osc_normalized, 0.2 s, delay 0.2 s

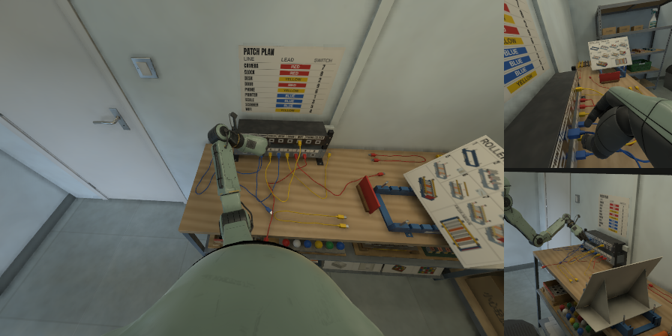R 743 -21 165, 63 -23 -74, -34 -94 0, 4, tips 14 42 146, 21 76 150, 9 54 76, -14 52 67. Base. Head 2 51. Camera 105 3 768, 63 3 -78, 4 -100 0

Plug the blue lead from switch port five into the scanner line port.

[0.000, 0.000, 0.000, 0.000, 0.000, 0.000, 0.88, 0.016, -0.007, 0.003, 0.005, -0.008, 0.004, -0.006, -0.001, 0.050, 0.000, -0.005, 0.033, 0.000, 0.000, 0.000, 0.000, 0.000]
